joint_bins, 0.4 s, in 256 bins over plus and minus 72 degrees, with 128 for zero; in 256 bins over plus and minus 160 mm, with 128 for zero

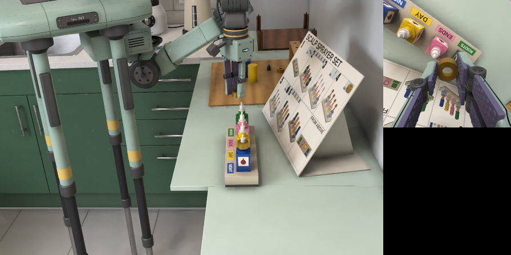R joints 31 119 74 81 -119 -109 -127, 326 -492 1091, 0 1 -100, -10 99 1, 25. Torso joints 604. Base. Camera -245 -1577 1585, 33 83 -44, 91 -40 -7

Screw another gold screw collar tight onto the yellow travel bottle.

152 127 142 101 135 128 105 0 128 128 128 128
